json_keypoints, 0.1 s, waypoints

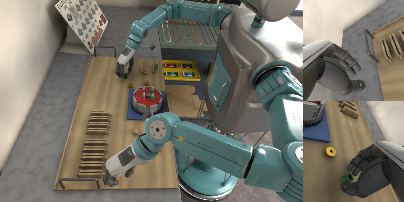R 551 -145 888, 0 -1 -100, 70 71 0, 26, tips 15 26 125, 24 68 125, 6 67 125. L 537 418 970, 0 0 -100, -91 -42 0, 21, tips 15 -29 125, 23 -64 126, 7 -65 126. Base. Camera 508 676 1552, -8 -69 -72, -100 4 8
{"right": {"points": [550.9, -144.3, 1008.1, 534.8, -161.6, 888.2, 567.4, -128.5, 888.0], "thumb": [15.1, 26.3, 124.5], "index": [23.6, 67.9, 125.2], "middle": [6.3, 67.5, 125.1]}, "left": {"points": [537.5, 417.9, 1090.3, 518.7, 409.9, 970.3, 555.8, 426.9, 970.3], "thumb": [15.1, -28.7, 124.8], "index": [23.4, -64.4, 125.8], "middle": [6.9, -64.7, 125.6]}, "base": [0.0, 0.0, 0.000]}

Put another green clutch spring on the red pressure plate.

{"right": {"points": [551.1, -145.5, 1008.9, 536.9, -159.3, 888.8, 565.4, -130.4, 889.0], "thumb": [15.0, 29.5, 124.5], "index": [23.6, 65.8, 125.1], "middle": [6.3, 65.4, 125.0]}, "left": {"points": [538.3, 419.0, 1090.2, 519.3, 410.3, 970.3, 556.6, 428.0, 970.2], "thumb": [15.1, -28.9, 124.8], "middle": [6.9, -63.9, 125.5]}, "base": [-0.1, 0.4, 0.000]}
